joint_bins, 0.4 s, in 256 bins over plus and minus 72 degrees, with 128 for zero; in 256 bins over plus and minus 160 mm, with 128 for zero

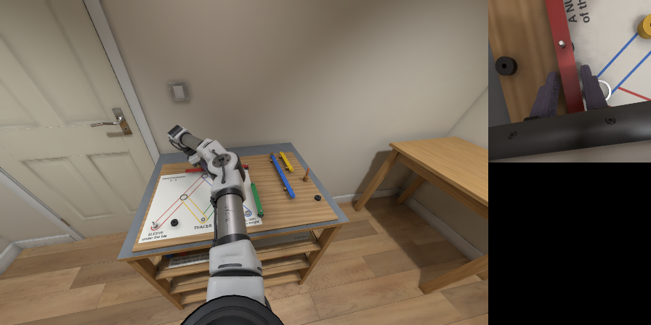R joints 9 95 -104 47 -99 101 127, 906 58 835, -2 -47 -88, -100 3 0, 29. Torso joints 563. Base. Camera 255 -14 1367, 77 -13 -62, -16 -99 0

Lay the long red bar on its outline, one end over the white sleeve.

128 128 128 128 128 128 128 28 128 128 128 128
